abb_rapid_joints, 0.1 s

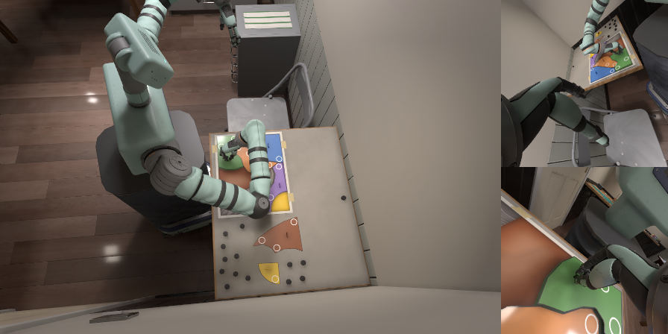R joints 56 42 -61 114 146 -123 -38, 272 -118 27, -9 -14 -99, -97 25 5, 0, tips 12 34 105, 17 45 105, 3 46 105. L joints 48 78 -7 112 150 -107 8, 401 270 282, 0 0 -100, -27 96 0, 81, tips 13 10 103, 18 -89 104, 3 -90 105. Torso joints 252. Base. Camera 161 -578 1137, 16 33 -93, 94 -32 4
T_ROB_R: MoveAbsJ [56.3,42.1,-61.4,114.2,146.5,-123.0,-38.0], vmax, fine, tool0;
T_ROB_R: g_MoveTo 0.0;
T_ROB_R: Set_thumb [12.2,33.7,104.6];
T_ROB_R: Set_index [17.5,45.3,105.3];
T_ROB_R: Set_middle [3.4,45.9,104.7];
T_ROB_L: MoveAbsJ [47.7,78.3,-7.1,112.3,149.9,-107.3,8.1], vmax, fine, tool0;
T_ROB_L: g_MoveTo 80.6;
T_ROB_L: Set_thumb [12.8,10.3,103.3];
T_ROB_L: Set_index [17.8,-89.0,104.3];
T_ROB_L: Set_middle [3.4,-89.5,105.2];
Set_torso [251.8];
Set_base [0.0,0.0,0.0];

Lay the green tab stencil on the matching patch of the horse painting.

T_ROB_R: MoveAbsJ [55.5,41.8,-61.6,113.7,145.2,-123.0,-38.6], vmax, fine, tool0;
T_ROB_R: Set_thumb [12.5,40.1,102.6];
T_ROB_R: Set_index [17.1,40.4,103.5];
T_ROB_R: Set_middle [3.6,43.2,103.3];
Set_base [0.1,0.0,0.0];
